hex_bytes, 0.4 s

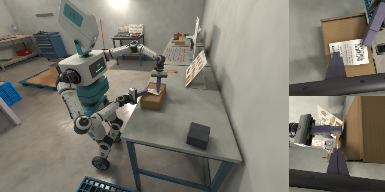R -19 592 935, 73 12 67, -9 99 -8, 0. L 78 598 936, -11 94 -33, -95 0 30, 0. Base. Camera 699, -4 57 82, 100 6 0

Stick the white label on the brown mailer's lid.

800800800800800800E5F800800800800800800FFF800800800
